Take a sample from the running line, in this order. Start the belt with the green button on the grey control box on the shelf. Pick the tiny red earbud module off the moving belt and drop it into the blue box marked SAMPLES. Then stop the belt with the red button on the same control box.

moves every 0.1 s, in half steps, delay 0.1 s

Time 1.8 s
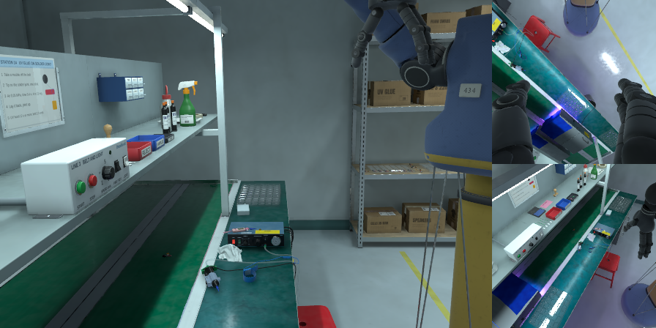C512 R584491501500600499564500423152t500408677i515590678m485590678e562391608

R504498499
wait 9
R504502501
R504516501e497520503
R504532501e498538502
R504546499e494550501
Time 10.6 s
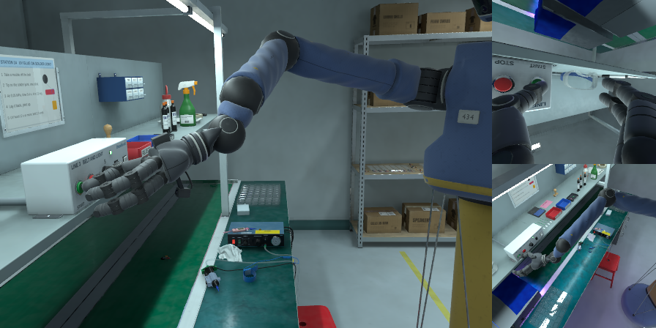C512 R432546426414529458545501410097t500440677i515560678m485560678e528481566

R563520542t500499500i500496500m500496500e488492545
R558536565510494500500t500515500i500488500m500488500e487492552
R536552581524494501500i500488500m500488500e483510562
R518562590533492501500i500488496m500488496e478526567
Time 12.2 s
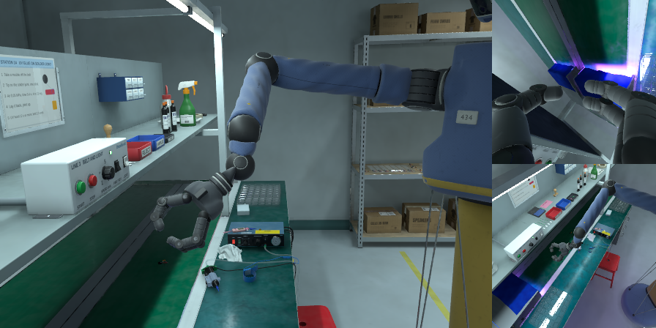C512 R445597495426560469567557452035t500468660i515526660m485526660e518493619

R507566590532482495500t500505498e502536558
R506562587529482496500e504540560
R507564591529482496500e504536556
R507564590530480494500e507536555
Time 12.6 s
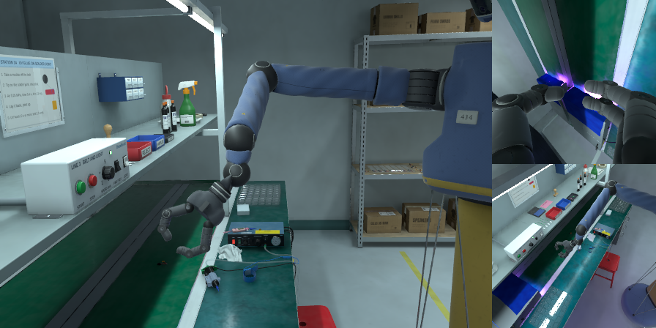C512 R447612514432569475573563475031t500472658i515526660m485526660e518500632

R507564590528480494500e508540557
R507564591528480494500
R507564591528478494500
R505564591528478494500e508536547
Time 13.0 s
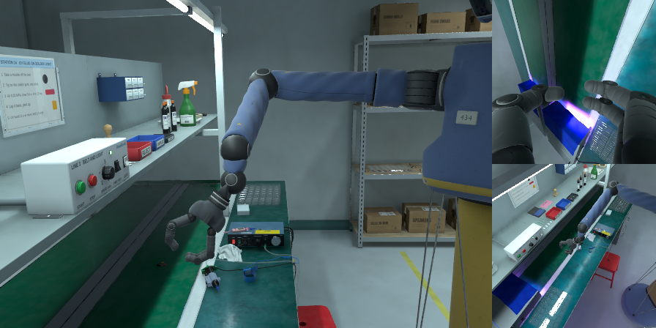C512 R448626533439577480578562500031t500473658i515526660m485526660e520507644

R503564591526478491500e512540548
R496562593524478491500e510528541
R489558592524478491500
R480554592524476491500e512528531
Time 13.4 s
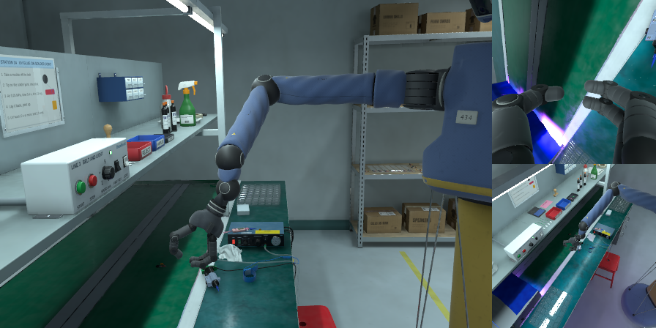C512 R448639551446583486580556522031t500473658i515526660m485526660e523512654

R474554593524476491500e508534528
R465550595522476490500e507522516
R458544591522474490500
R448538589522474490500e499518496
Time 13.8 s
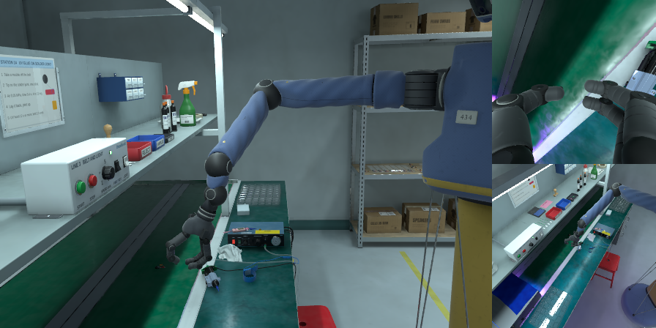C512 R441653573455589492577543547031t500473658i515526660m485526660e525517660

R443538586521474490500e498530491
R439532585521476488500
R438528581519476488500
R445520568516478491500e489528465
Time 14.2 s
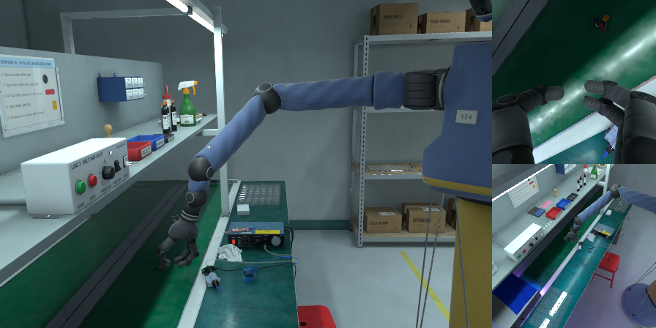C512 R430661590462593498570530565031t500473658i515526660m485526660e525520659

R455516556514482493500e494534470
R471510539509488496500
R482504525507494497500
R494500511
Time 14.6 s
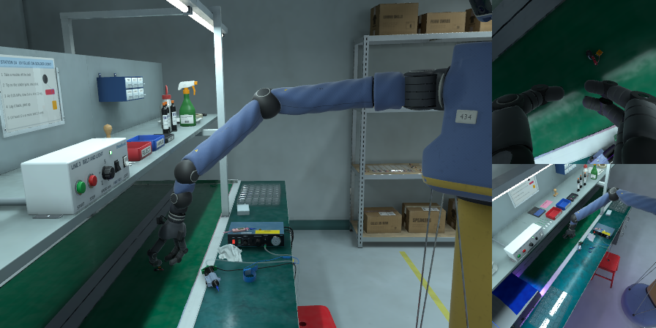C512 R420665602469595502562519576031t500473658i515526660m485526660e523525654

hold
R502496498500498502500
hold
R504496501500500500500
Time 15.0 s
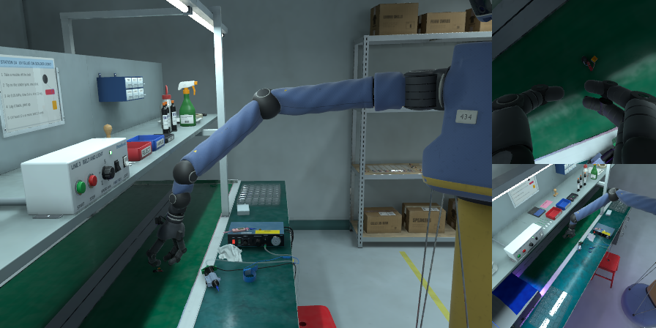C512 R419666604469595502561518578031t500473658i515526660m485526660e523525653

hold
hold
R502496498
hold
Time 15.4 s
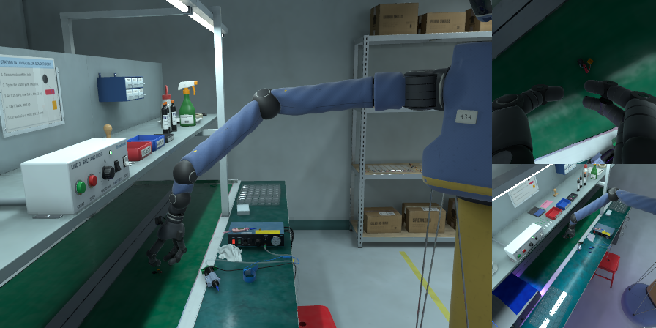C512 R419666604469595503561518577031t500473658i515526660m485526660e523525653

hold
hold
hold
hold
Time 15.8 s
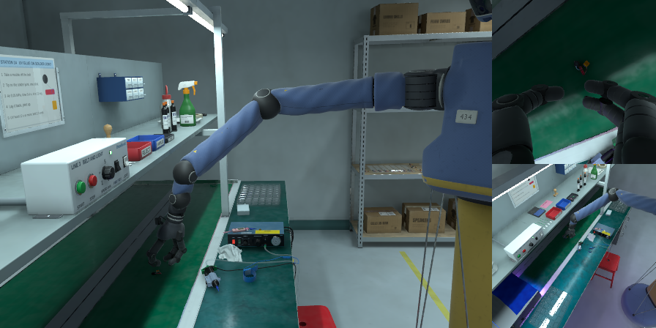C512 R419666603469595503561518577031t500473658i515526660m485526660e523525653

hold
hold
hold
hold
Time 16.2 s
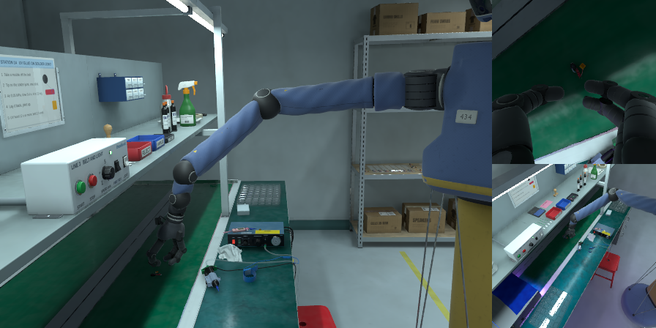C512 R419666603469595503561518577031t500473658i515526660m485526660e523525653

hold
hold
R499504496499500496500
R494512491500500490500
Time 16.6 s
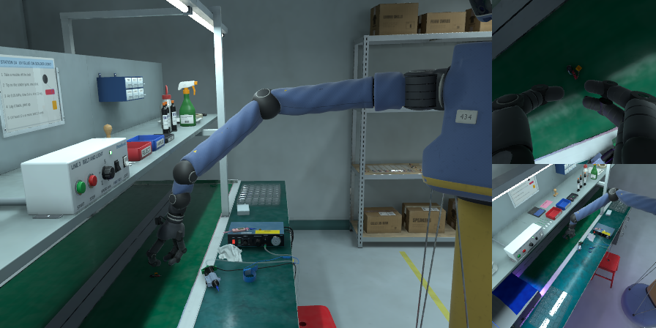C512 R419666603469595502561518577031t500473658i515526660m485526660e523525653

R490518488499500484500
R490520488500500482500
R490522490498500479500
R490520490498500481500
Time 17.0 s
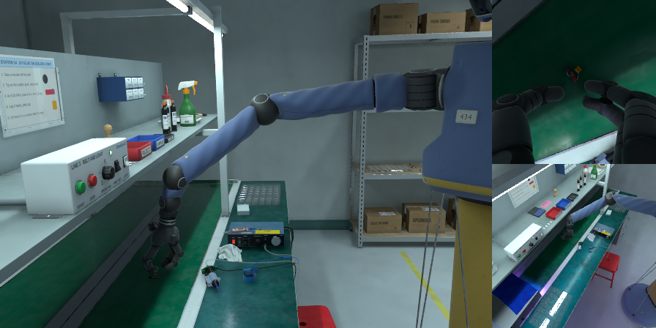C512 R416671601481598502562511577031t500473658i515526660m485526660e520529642

R492520490499500484500
R496516489501500486500
R499516485
R503516488t500503500i500496500m500496500
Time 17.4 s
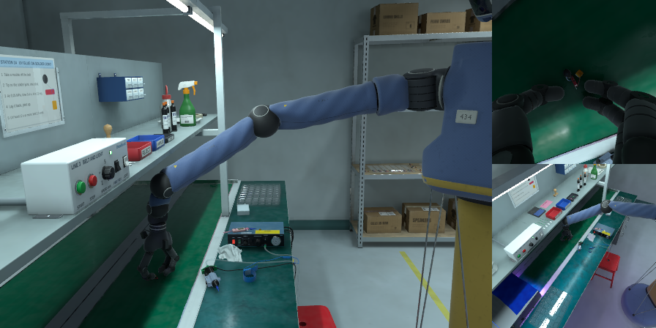C512 R414676598493600501563504577031t500473658i515526660m485526660e519538623

R504514491t500504500i500495500m500495500
R504510491
R506504489t500503500i500495500m500495500
R505502487t500503500i500495500
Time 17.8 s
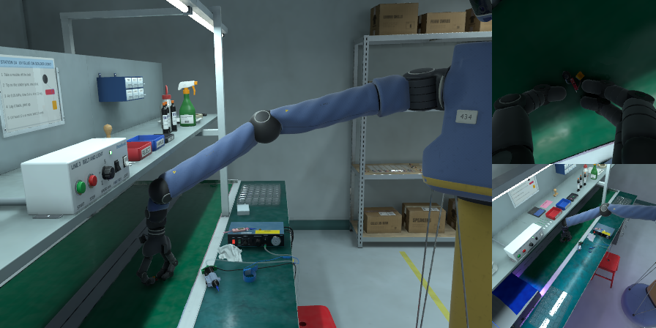C512 R414678596493600501563504577023t500476659i515521660m485521659e519543616

R505502487t500503500i500495500m500497501
R505502487t500504500i500495500m500497501
R504500489t500504500i500495501m500497502
R505500487t500504500
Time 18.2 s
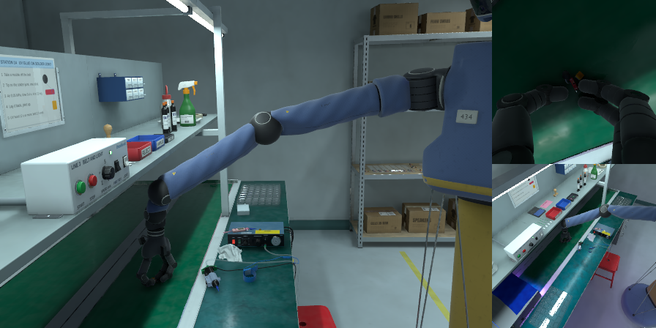C512 R414679594493600501563503577014t500480659i515516660m485517658e519544613

R505500487t500504500i500495500m500497502
R505502487t500504500i500495500m500496501
R505502487t500504500i500495500
R503502486t500504500i500496500m500497501
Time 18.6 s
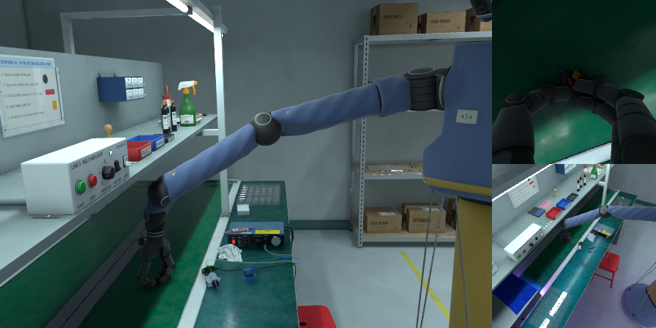C512 R414678591493600501563503577005t500485659i515510660m485514659e519544611

R505502487t500504500i500501500m500497502
R505500487t500499500m500497502
R505502487m500497502
R505502487m500496501
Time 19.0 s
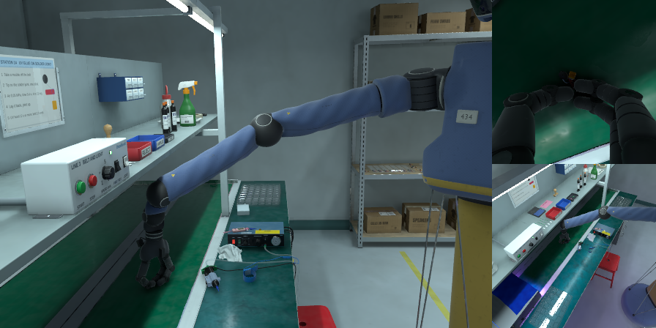C512 R413678589493600501563503577000t500488659i515509660m485511659e519545609

R505500487t500501500i500499500m500501501
R505500487t500503499i500498499m500501500
R507496487t500505498i500496498m500501500
R507490487m500499500
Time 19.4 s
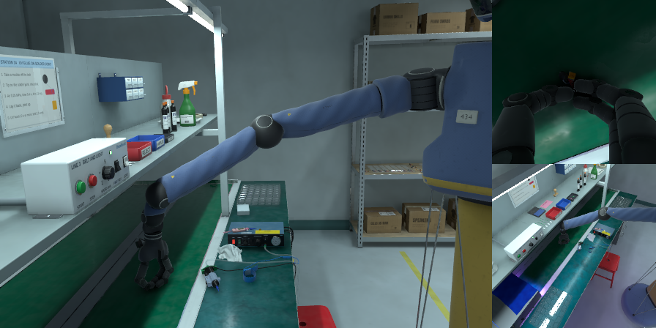C512 R413679586493600501563503577000t500488658i515509660m485509658e520546606

R508482490499504504500
R512474490500506508500t500504498i500495498
R519470496501508516500m500499500
R526468493499510522500e500474604
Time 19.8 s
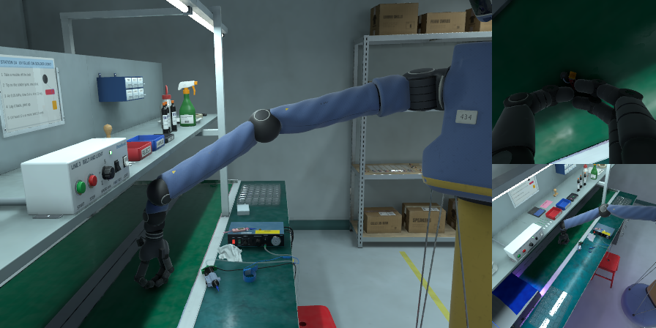C512 R413676584491600501565505576000t500488658i515510660m485508658e519541612

R530462494499512524500e507484604
R535460491497512524500
R535464489497510522500
R532470493498508518500
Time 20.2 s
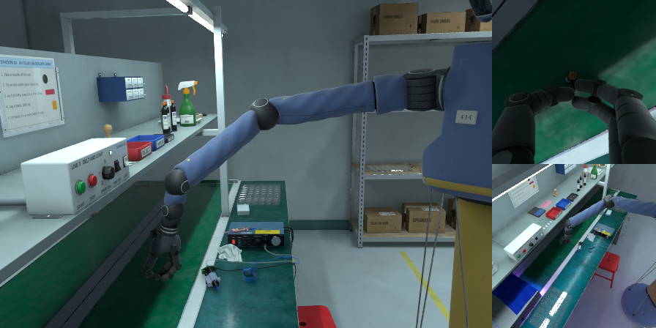C512 R420669582472596503569518570000t500489658i515510661m485507658e520533636

R523482497498504510500
R510492500i500493496m500499500
hold
hold
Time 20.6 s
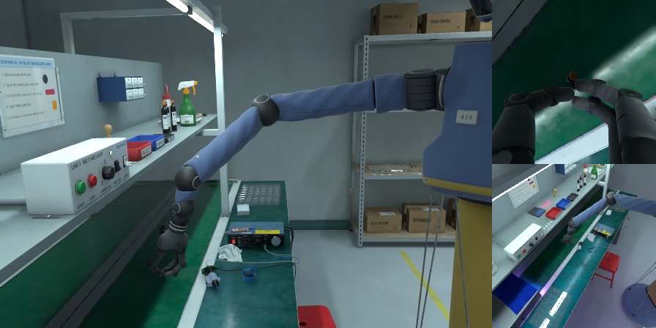C512 R423666581466594503570523568000t500489658i515510661m485507658e521531645

R514490501500504502500
R528478502499508504500
R550462505496512507500
R568450508494516511500
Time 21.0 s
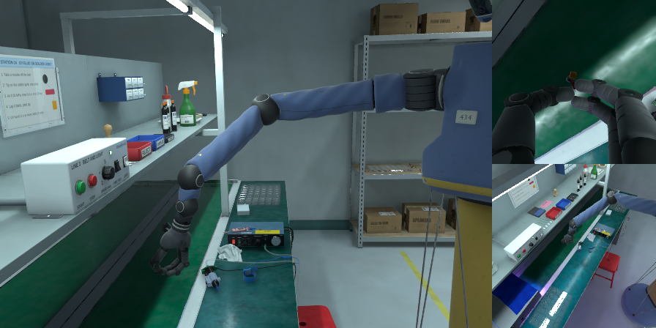C512 R426664582464593503572525565000t500489658i515510661m485506658e522530648

R578436510491522514500
R577424512490524516500
R569414513489524514500
R558406514489524514500e526472561
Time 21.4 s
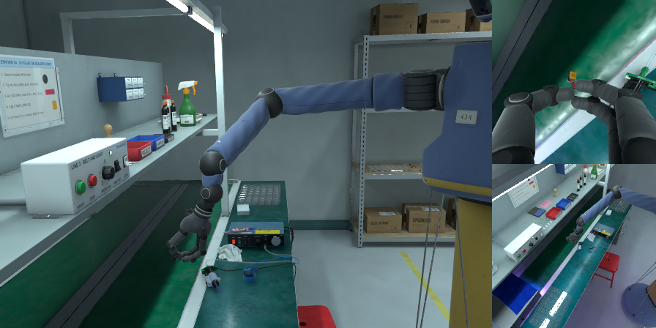C512 R442650584454589503577538551000t500489658i515510661m485506658e527525665

R542400513485526511500e525474556
R530398515480528506500e525474554
R519398518477530503500
R511396517477530503500
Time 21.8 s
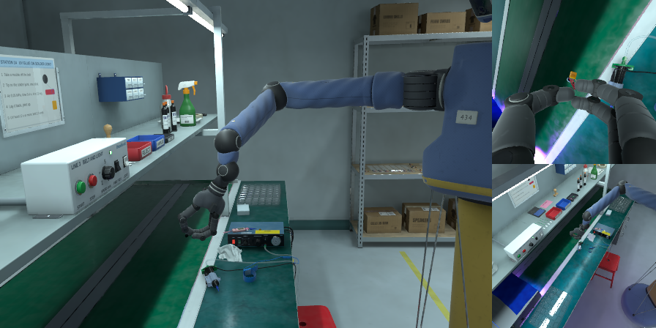C512 R450630587448586501582549530000t500489658i515510661m485506658e533519679

R507394516477530503500
R504394517475528501500
R506394518475528501500
R506394518475528501500
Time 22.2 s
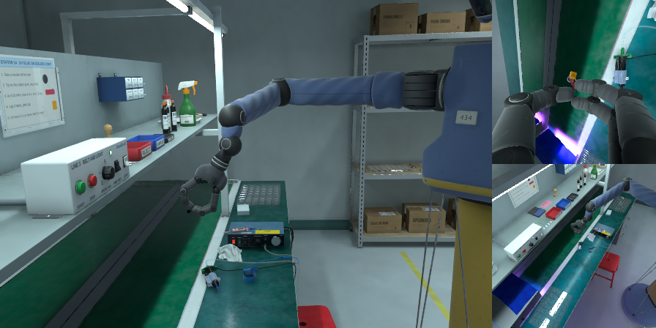C512 R451611590446584497584554507000t500489658i515510661m485506658e540516689

R505394515477528503500e522482529
R505394515475528501500t500503499i500492495
R507394516475528501500
R506396518475528501500
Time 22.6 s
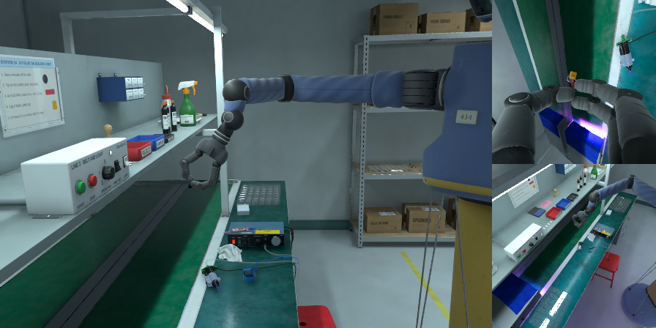C512 R452587594444582492581553476000t500489658i515510661m485506658e545512697

R507394516475528501500
R507394516473528500500
R503394515474528498500
R498396518474526498500
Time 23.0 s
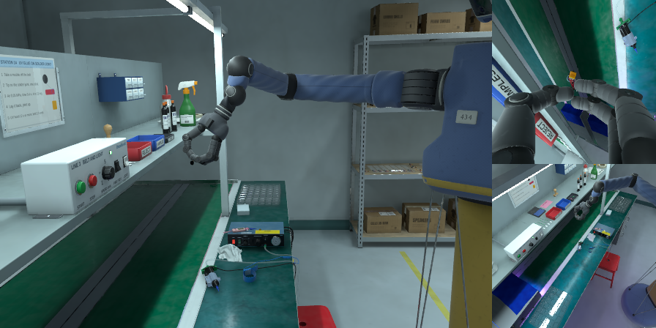C512 R453565598441580488574547451000t500488659i515510660m485506658e549511702

R488396518474526498500
R475402521474526498500
R455412521474526498500
R438426524474526498500e495488493
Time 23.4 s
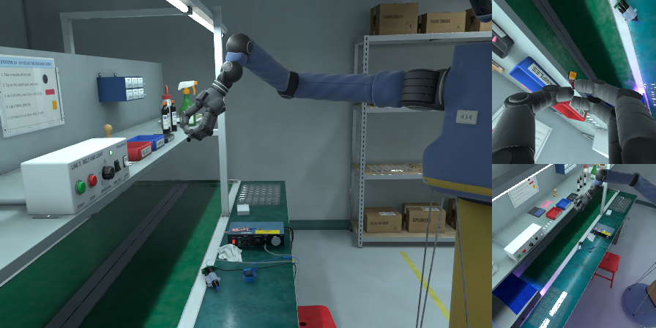C512 R448545602440578484563534430000t500488659i515509660m485506658e551509703

R424444523474526498500e494486491
R413458522474526498500
R410476520474524498500
R412488518474522498500
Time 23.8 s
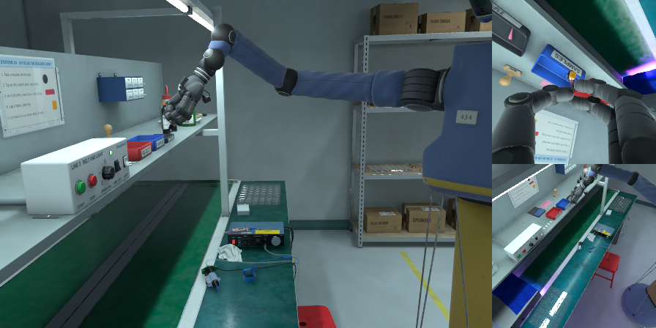C512 R431534607439576480549517414000t500488659i515509660m485506658e548506700

R427496515478520499500
R442498512482516500500
R461498508487510501500
R478498506493506503500
